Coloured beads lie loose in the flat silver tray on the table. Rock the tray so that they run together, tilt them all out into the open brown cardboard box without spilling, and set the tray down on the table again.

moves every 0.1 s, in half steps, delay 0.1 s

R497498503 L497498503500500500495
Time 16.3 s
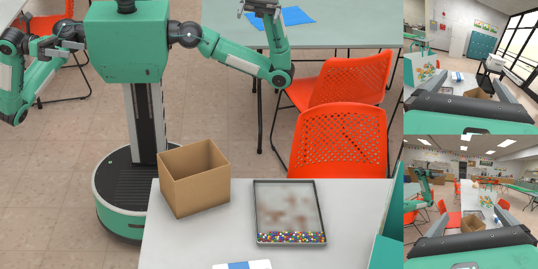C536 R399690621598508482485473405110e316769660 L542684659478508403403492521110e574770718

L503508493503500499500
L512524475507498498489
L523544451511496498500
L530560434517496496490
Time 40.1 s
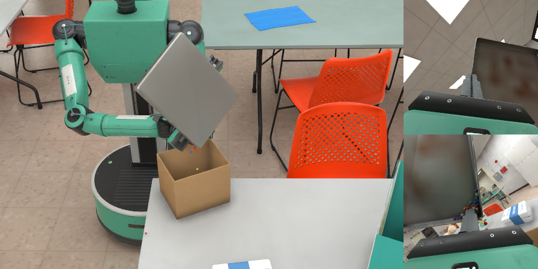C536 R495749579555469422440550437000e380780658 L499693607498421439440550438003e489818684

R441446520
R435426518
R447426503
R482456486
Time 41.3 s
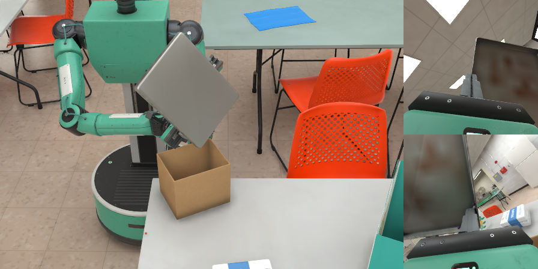C536 R491747578555469422440550437000e378781658 L499693607498421439440550438003e489818684

R510518508
R491502533e485508501
R473486558
R464478570
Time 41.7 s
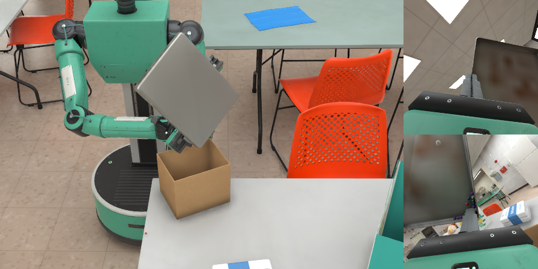C536 R493750581555469422440550438000e378782659 L499694607498421439440550438003e489818684

R468480567
R481488544
R491494518
hold
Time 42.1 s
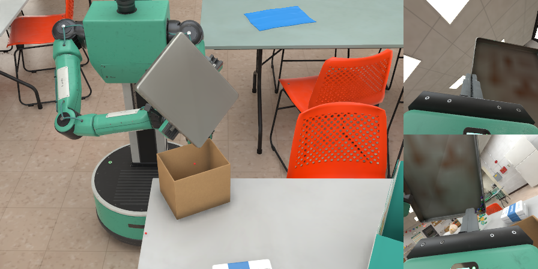C536 R487747593555469422440550438000e370785659 L499693607498421439440550438003e489818684

hold
hold
hold
hold
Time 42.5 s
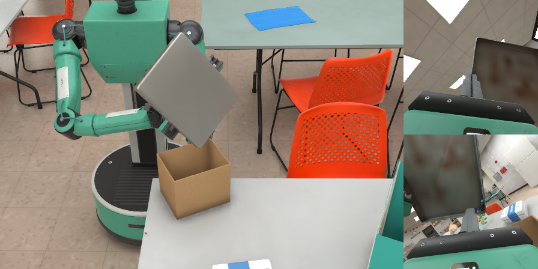C536 R487747593555469422440550438000e369785659 L499693607498421439440550438003e489818684

R499496502
hold
hold
hold
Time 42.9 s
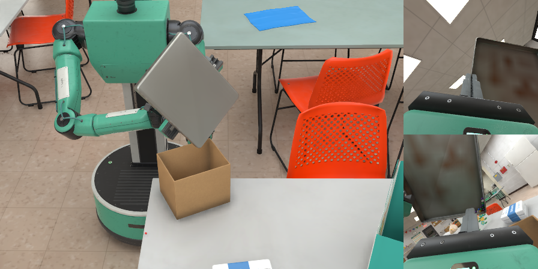C536 R487747593555469422440550438000e370785659 L499693607498421439440550438003e489818684

hold
hold
hold
hold
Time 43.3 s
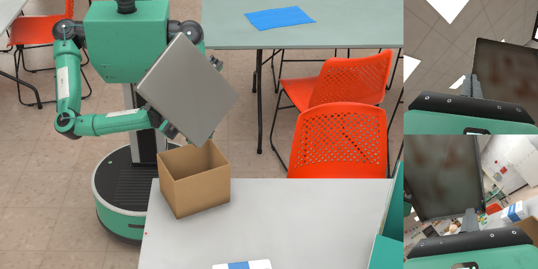C536 R487747593555469422440550438000e370785659 L499693607498421439440550438003e489818684

hold
hold
hold
hold
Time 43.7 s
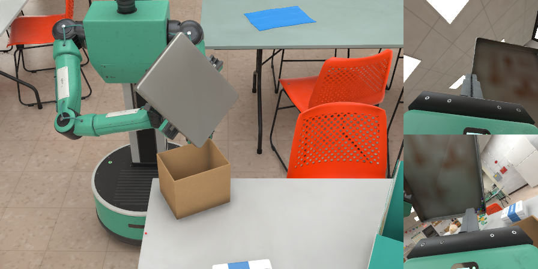C536 R487747593555469422440550438000e370785659 L499693607498421439440550438003e489818684

hold
hold
hold
hold
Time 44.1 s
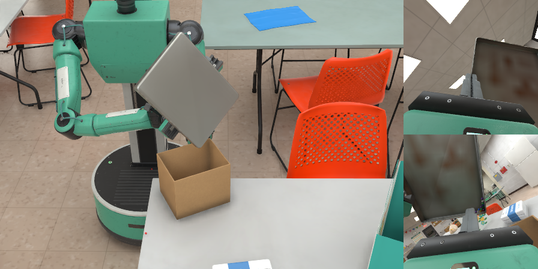C536 R487747593555469422440550438000e370785659 L499693607498421439440550438003e489818684

hold
hold
R521490495
R546484488
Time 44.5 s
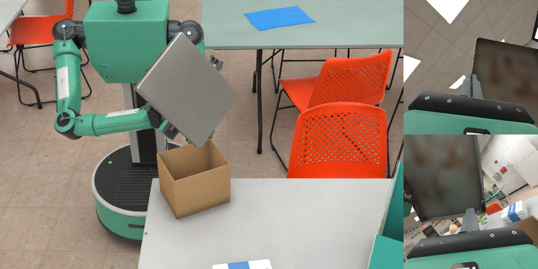C536 R487747593555469422440550438000e370785659 L499693607498421439440550438003e489818684

R556482487
R550488487
R532494478
R515502467
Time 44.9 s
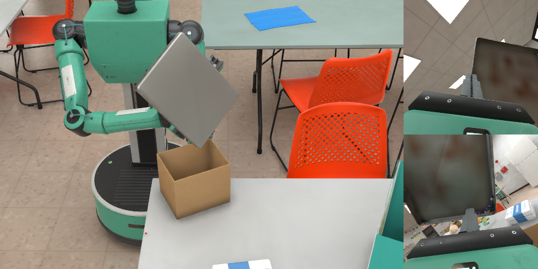C536 R497744590555469422440550437000e381781659 L499693607498421439440550438003e489818684

R493510467
R479516472
R473520477
R473520477
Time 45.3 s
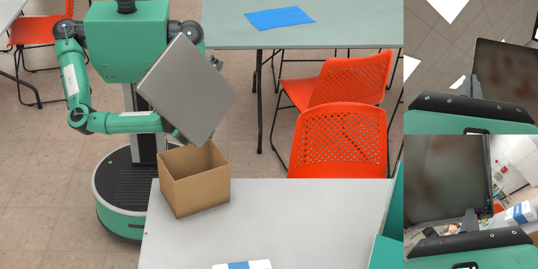C536 R498746583555469422440550437000e383780659 L499693607498421439440550438003e489818684

R477516481
R481508488
R466484506
R450460519e444490483
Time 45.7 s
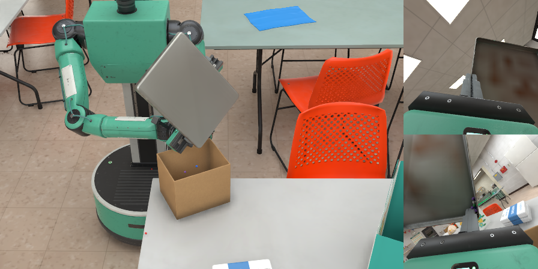C536 R493750578555469422440550437000e377782658 L499693607498421439440550438003e489818684

R448442518
R461442506
R489464489
R515496478
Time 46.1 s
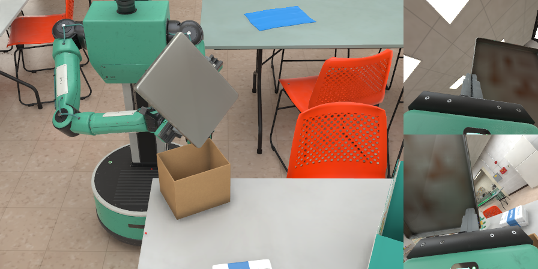C536 R484741581555469422440550438000e369778655 L499693607498421439440550438003e489818684

R523514485
R519520496
R515522506
R515522506 L496494505
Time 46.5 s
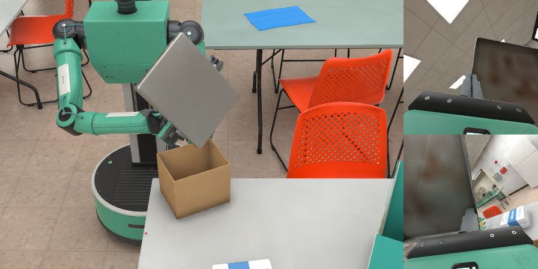C536 R488743577555469422440550437000e374778656 L499693607498421439440550437003e489818684

R515524506
R516522504
R513522505
R510516508
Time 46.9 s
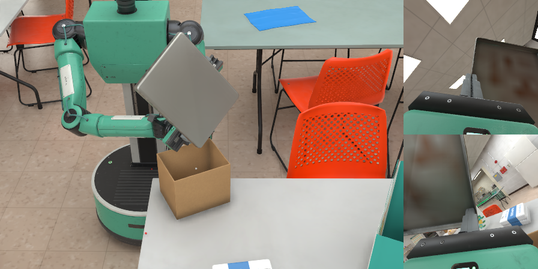C536 R492749578555469422440550437000e379781658 L499693607498421439440550437003e489818684

R500500528
R489482550
R483474560
R482476557
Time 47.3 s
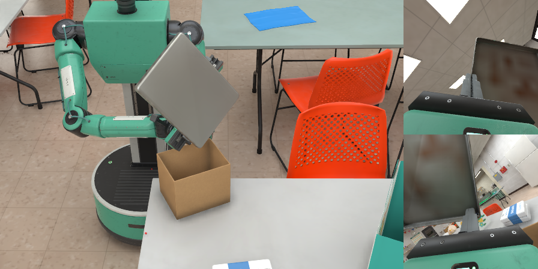C536 R492749583555469422440550438000e377783659 L499693607498421439440550438003e489818684

R488484536
hold
hold
hold
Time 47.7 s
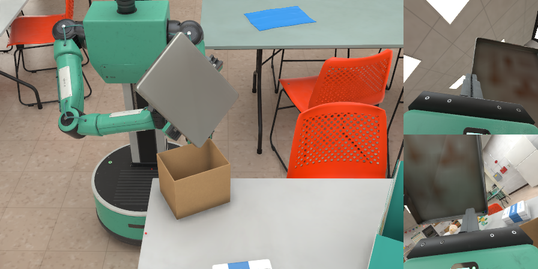C536 R490746590555469422440550438000e374784659 L499693607498421439440550438003e489818684

hold
hold
hold
R499498504
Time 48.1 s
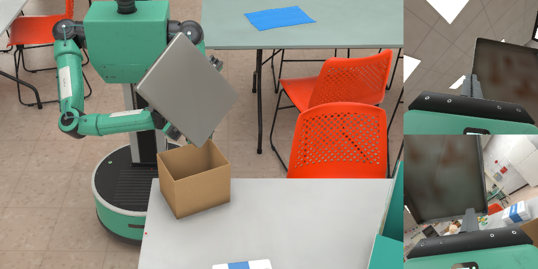C536 R490746590555469422440550437000e374784659 L499693607498421439440550438003e489818684

hold
hold
R512498492
R531500475
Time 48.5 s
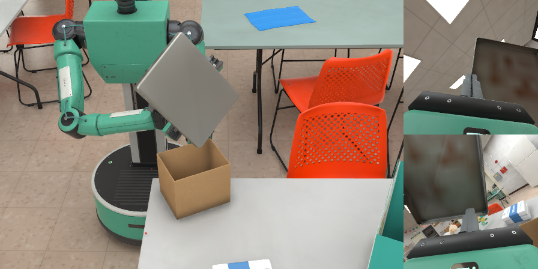C536 R490746590555469422440550438000e374784659 L499693607498421439440550438003e489818684

R535502464
R523504462
R500508466
R486512475
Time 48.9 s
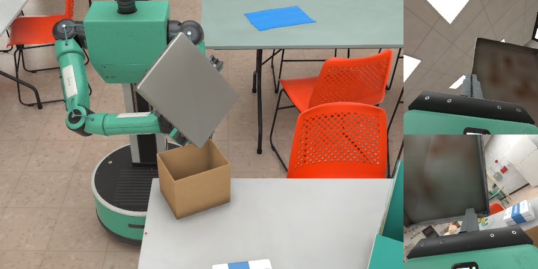C536 R497747583555469422440550437000e381782659 L499693607498421439440550438003e489818684

R479514481
R484512487
R484502509e484502498
R484488537e474504496
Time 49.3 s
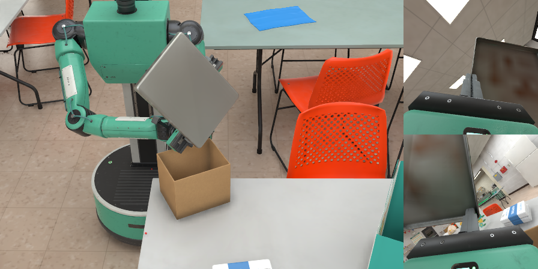C536 R494750578555469422440550437000e380782659 L499693607498421439440550437003e489818684

R482478553
R482476557
R487482540
R495492519
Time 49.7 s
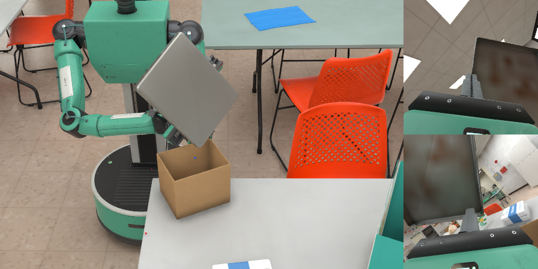C536 R490748587555469422440550438000e374784659 L499693607498421439440550438003e489818684

hold
hold
hold
hold
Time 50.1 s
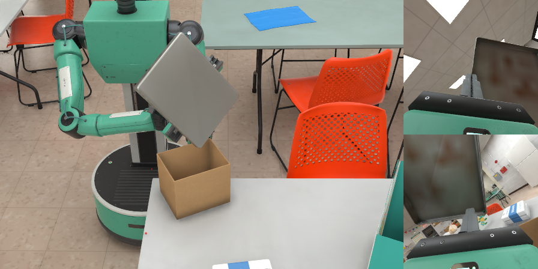C536 R490747589555469422440550438000e374784659 L499693607498421439440550438003e489818684

hold
hold
hold
hold
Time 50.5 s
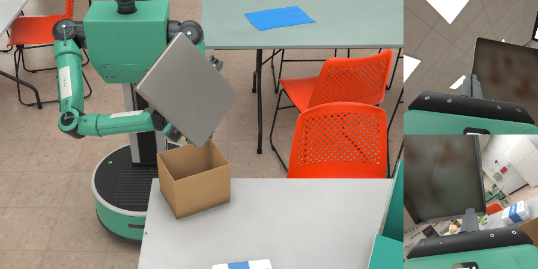C536 R490747589555469422440550438000e374784659 L499693607498421439440550438003e489818684

R493496469
R491496441
R499498442
R509500465
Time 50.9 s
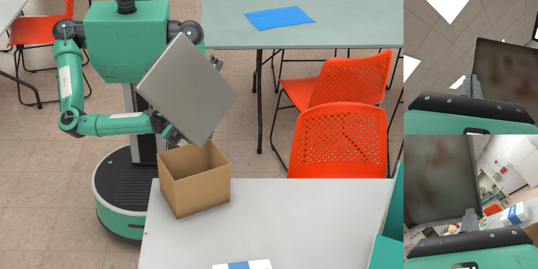C536 R489747581555469422440550438000e375782658 L499693607498421439440550438003e489818684

R514506486
R511512498
R507512503
R502508505
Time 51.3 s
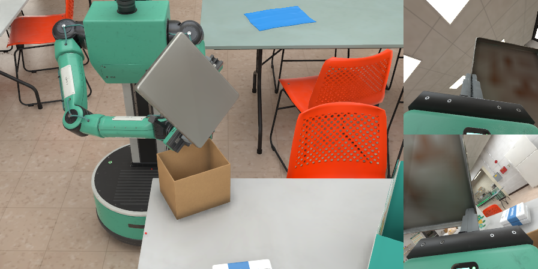C536 R492749578555469422440550437000e379781658 L499693607498421439440550437003e489818684

R496504511
R490502515
R486494518
R486486525
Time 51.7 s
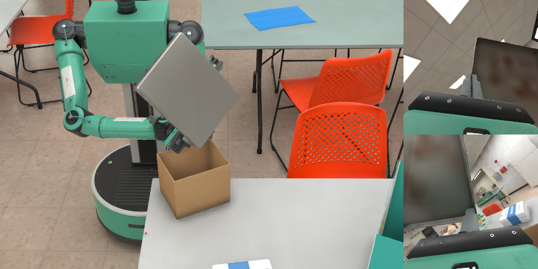C536 R492751579555469422440550438000e377783659 L499693607498421439440550438003e489818684

R490478543
R495478556
R499484542
R498492516
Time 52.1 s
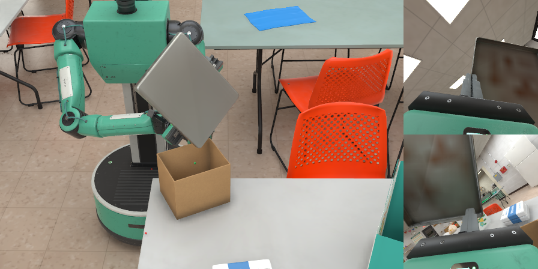C536 R490748587555469422440550437000e374784659 L499693607498421439440550438003e489818684

R499496504
hold
hold
R497496503
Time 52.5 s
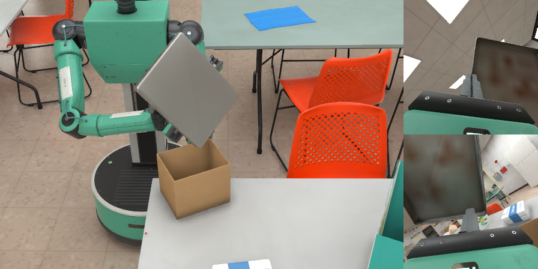C536 R490747589555469422440550438000e374785659 L499693607498421439440550438003e489818684

hold
R497496503
R497494503
hold
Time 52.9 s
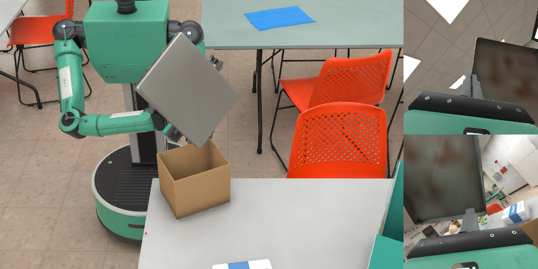C536 R490747589555469422440550438000e374785659 L499693607498421439440550438003e489818684

hold
hold
R490502515502500501500
R479508533 L501494503
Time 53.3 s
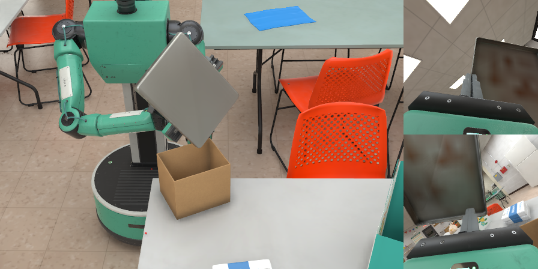C536 R490747590555469422440550438000e373785659 L499693607498421439440550438003e489818684

R467514547503500503500e457512501 L521488502503504503500
R461516556503500508510 L546482498509508505500
R453518550504502512507 L574478492517512506500
R448522540505506515500 L594478485522514509500
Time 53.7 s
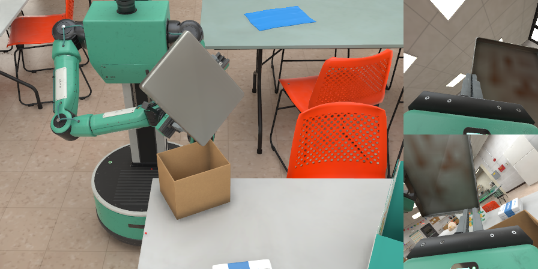C536 R483750599556473422438549439009e366787659 L506692606497425434437552443003e491816682

R447520520506510517505 L602476479527516508500
R450516502507512520506 L598480474529514509500
R453512488507514522500 L592484467529512509500
R454512480507514522500 L583490461531510510500
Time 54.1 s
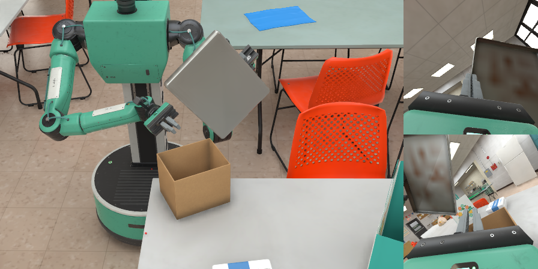C536 R473755602553485417428543446010e355786658 L527689601492441420428559463003e508807676

R457512473507512520500 L575500456532506510500
R458512469509512521504 L567512453532502510500
R458512464510512519500 L558532450532502512500
R459512461510512519500 L554550450534502513500
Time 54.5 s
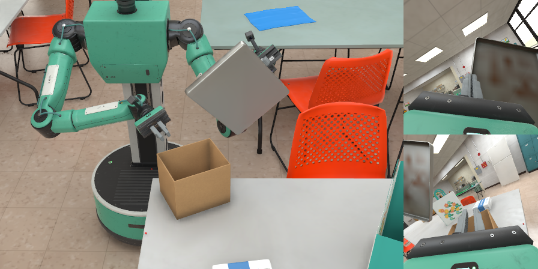C536 R464758595546497412417534455014e349780655 L543691591491462408424562482003e522796672

R459514456512512520500 L550568449534500513500e523484502
R457516456514510520503 L547580452534500511500e516492504
R456518453516508519500 L541590454530500512500e512500509
R456522449517508517500 L540594458528500511500e511504511
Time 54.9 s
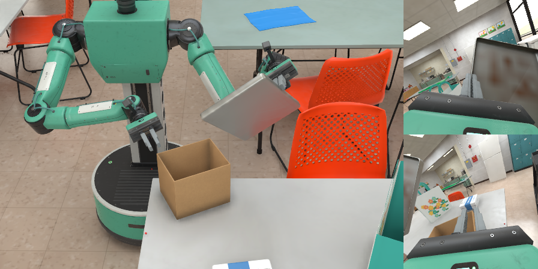C536 R456762586539511409410525465017e345773653 L554707579492486401419558498003e528793673

R460522448518506515500 L536596462525500512500e506506511
R462526449520504516504 L536598467524500511500e506508511
R464526450520504516500 L535598471520500510500e504510512
R467530451520502516500 L536598473519500507500e504510512
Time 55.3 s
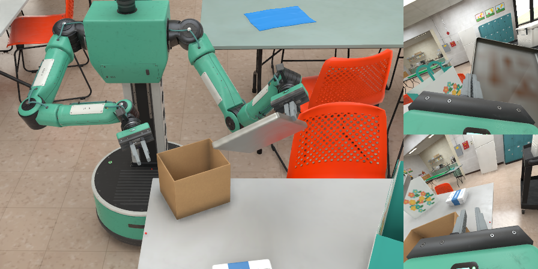C536 R447768573532530410405517472021e342764650 L564731570493505400415552509003e531796677

R473534453522500515500 L537598478514498508500e502512511
R475538454523498513503 L538596480510498506500e499514513
R480542458520498514500 L539598483509496505500e498516512
R485544462520496514500 L540596485507496505500e498512510
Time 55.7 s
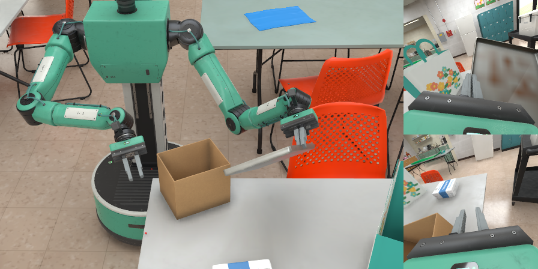C536 R442775563529545416404512473024e342760649 L571750566493513401413548512003e531798680

R493548467520492514500 L539598483510494506500e500508506
R499550470519490512500 L538594480514492508500e502500501
R504554474518490514500 L529584481522488509500e501492492
R507556477518490514500 L519572484529484509500e501486485
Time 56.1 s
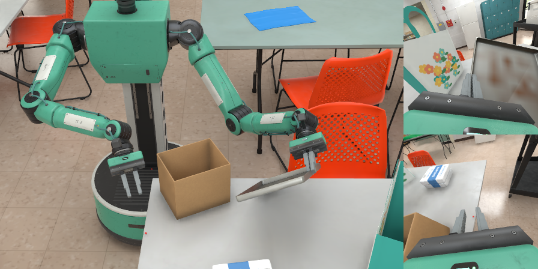C536 R441787556528559425405506469024e347757648 L580772561498522402411544512003e531801682

R514558482518488514500 L511564487532484510500e501482481
R513558484516488513500 L514564492530486512500e501482481
R513550488513488509500 L515570495526486516500e508482486
R509536493510490508500 L519572501524488520500e523478496
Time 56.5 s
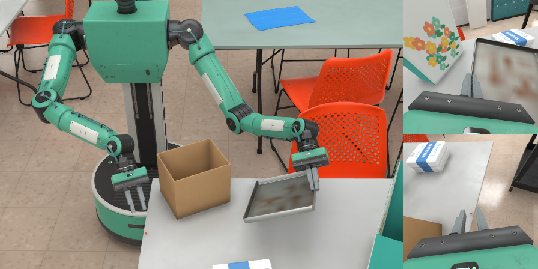C536 R444799551528571435408501462024e357757647 L584787558505545411407534511003e531797679

R503518499 L520572503524488522500e530474499
L521572508521490523500e534470496
R497498503500500500500 L517574511520490527500e523470490
L515574512520492527500e513468484
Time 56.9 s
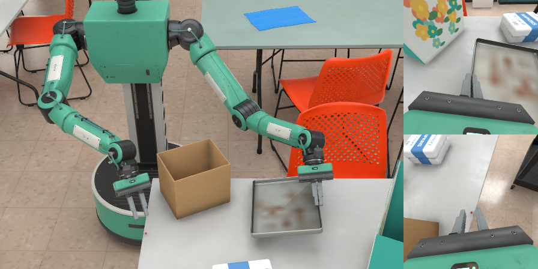C536 R445803550528574439409500459024e361757647 L589806559503563422401513507003e538791679

L510564513517494524500e506470479
L505544510511496517500
L500520506505496508500
L498504506501498503500
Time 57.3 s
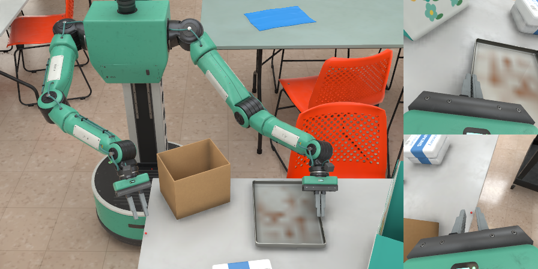C536 R445803550528574439409500458024e362757647 L591817561497570428400500504003e539787676

hold
hold
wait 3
R500498500
hold
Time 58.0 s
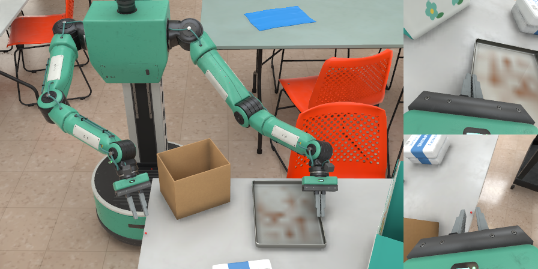C536 R445803550528574439409500459024e362757647 L591817561497570428400500503003e539787676

R499498502
hold
hold
L499496504497500501500
hold
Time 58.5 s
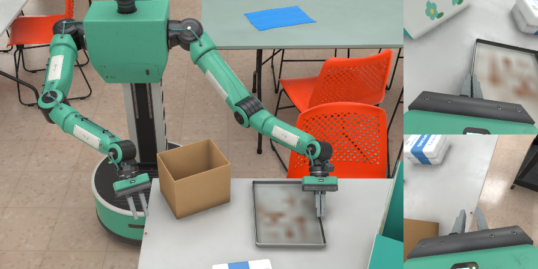C536 R446803550528574439409500459024e362757647 L591817561497570428400500503003e539787676

hold
L497496501
L497496503497500501500
hold
hold
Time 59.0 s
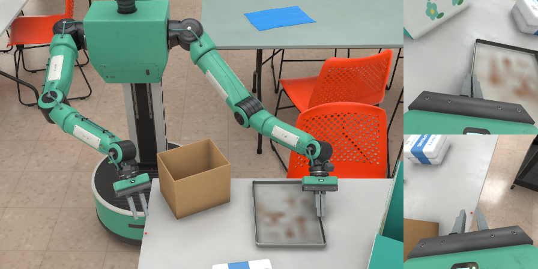C536 R446803550528574439409500459024e362757647 L591817561498569428400500503003e539788677

hold
R499498502 L499496504497500501523
R500504500 L497496501500500500500
R501510498500500500496 L497496501500500500522
R503516497 L497496501502500501500
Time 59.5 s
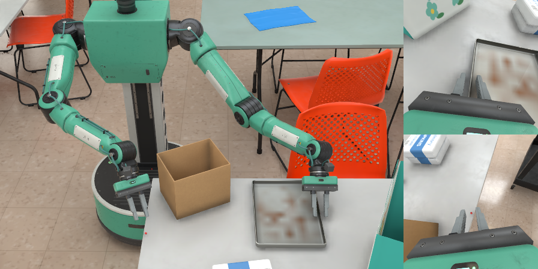C536 R446804549528574439409500459020e363758647 L591817561498569428400500503030e539788677

R504520495 L499492504502500501505
R504524495 L500470511e516490502
R502526494 L501444520501500498505e524494516
R504524495 L502420535
